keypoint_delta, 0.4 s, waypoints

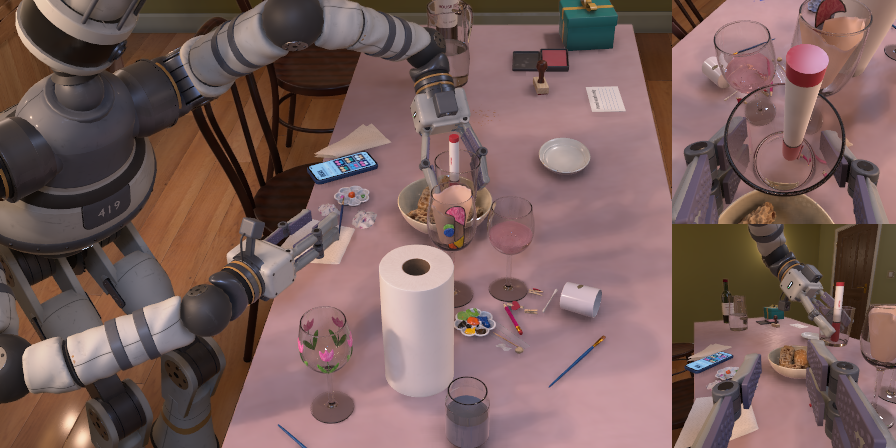R -89 768 1096, 61 0 79, 79 0 -61, 39. L 135 778 1208, 15 67 -73, -98 -1 -22, 65. Camera 920, -4 57 82, 100 7 0

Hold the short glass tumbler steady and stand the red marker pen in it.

R500500500500500500500500501 L627508498534499500504498508
